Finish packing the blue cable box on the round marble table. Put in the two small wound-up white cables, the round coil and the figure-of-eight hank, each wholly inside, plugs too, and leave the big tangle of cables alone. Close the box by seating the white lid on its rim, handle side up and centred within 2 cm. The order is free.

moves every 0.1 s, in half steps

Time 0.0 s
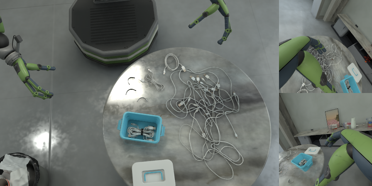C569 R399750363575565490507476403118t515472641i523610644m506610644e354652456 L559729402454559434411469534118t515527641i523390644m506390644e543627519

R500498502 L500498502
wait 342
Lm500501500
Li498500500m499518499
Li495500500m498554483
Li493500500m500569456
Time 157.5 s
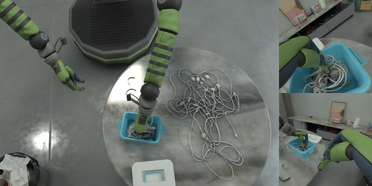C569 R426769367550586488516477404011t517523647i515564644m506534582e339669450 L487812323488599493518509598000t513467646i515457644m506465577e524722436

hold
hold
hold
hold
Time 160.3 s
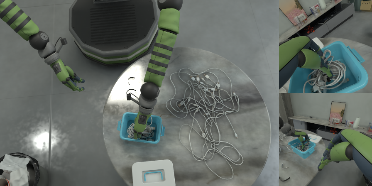C569 R426769367550586488516477404011t517523647i515564644m506534582e339669450 L487812324488599493518509598013t516480647i515436644m506467580e524721436

Lt499501500i500501501
Li500501500
hold
L500496504
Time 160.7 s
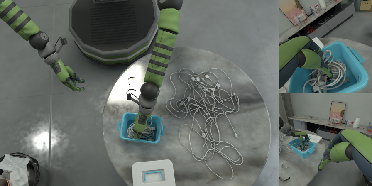C569 R426769367550586488516477404011t517523647i515564644m506534582e339669450 L487812324488599493518509598013t516480647i515437644m506467580e524721436

L500482504i500501500
L500468502
L500456502
L500452502
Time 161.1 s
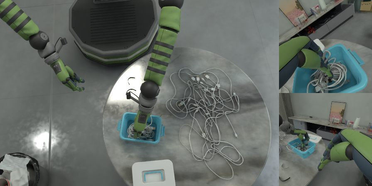C569 R426769367550586488516477404011t517523647i515564644m506534582e339669450 L487807324488599493518509598012t516480647i515437644m506467580e525718437

L500450502
L500450502
L502446504
L502444508502498504500
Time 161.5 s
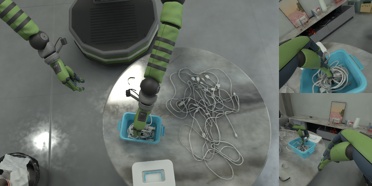C569 R426769367550586488516477404011t517523647i515564644m506534582e339669450 L487800324488599493518509598012t516480647i515437644m506467580e527712437

L508442516504496510500e522456510
L514444526508490518500e538458515
L521450538510486526500e554458521
L527460550512480532500
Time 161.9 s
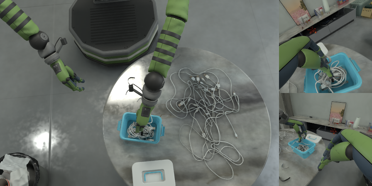C569 R426769367550586488516477404011t517523647i515564644m506534582e339669451 L488791328479598496512506599012t516480647i515437644m506467580e532705439

L529472558513478538500
L529484562513476540500
L529498564509476542500
L527508566505476542500
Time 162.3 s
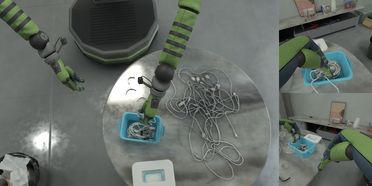C569 R426769367550586488516477404011t517523647i515564644m506534582e339669451 L492789337459591498498502600012t516480647i515437644m506467580e544699445

L525516564501476540500
L521518558499478536500
L517518548498482530500
L513514536498488522500
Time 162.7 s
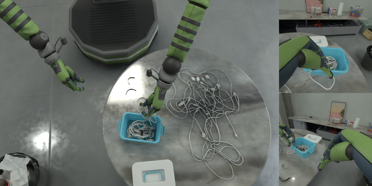C569 R426769367550586488516477404011t517523647i515564644m506534582e339670451 L494791345443582491486501599012t516480647i515437644m506467580e554697451

L506508524500492514500
hold
hold
hold
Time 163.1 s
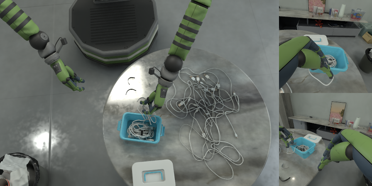C569 R426769367550586488516477404011t517523647i515564644m506534582e339669451 L495792347440579490483500599012t516480647i515437644m506467580e557697452

hold
L500498502
hold
hold
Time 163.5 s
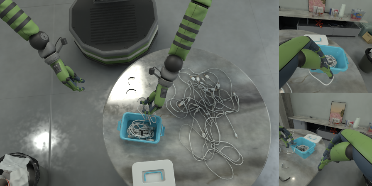C569 R426769367550586488516477404011t517523647i515564644m506534582e339669450 L495792347439579490483500599012t516480647i515437644m506467580e557697452

hold
hold
hold
hold
